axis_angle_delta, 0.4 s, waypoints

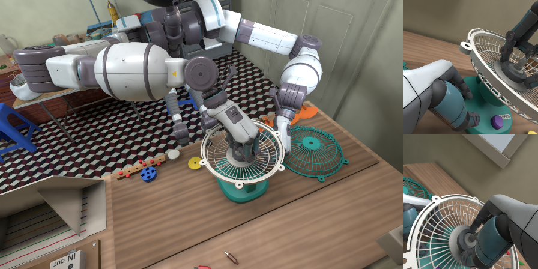R 818 -2 970, -1 1 -100, 96 28 0, 30, tips 21 22 153, 22 92 155, 9 54 93. L 792 67 859, -10 -80 -60, -99 1 15, 18, tips 21 -31 153, 22 -85 155, 9 -54 93. Base. Camera 1143 -180 1454, -67 14 -73, 35 93 -13

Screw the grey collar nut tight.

right position: 0.2 0.1 -0.2; rotation: -0.01 0.01 -1.00 17.7; gripper: 1.3; thumb: 0.2 1.4 -0.2; index: 0.2 -1.3 -0.2; middle: 0.0 0.0 -0.3
left position: 0.0 0.0 -1.3; rotation: 0.44 0.90 0.04 1.8; gripper: 2.5; thumb: 0.0 0.0 0.0; index: -0.5 -1.2 0.0; middle: 0.0 0.0 0.0
base: 0.0 0.0 0.0
